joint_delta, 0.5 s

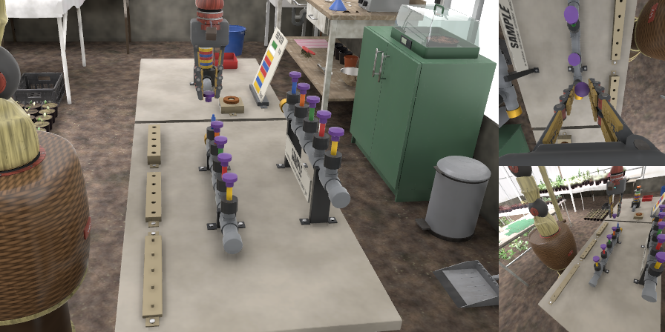R joints -29 4 28 97 0 52 -67, 482 253 226, -1 -1 -100, -99 -11 1, 30. Torso joints 249. Camera 505 -1079 697, 6 89 -46, 100 -5 4

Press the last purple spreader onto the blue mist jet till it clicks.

R469557508457506474527491
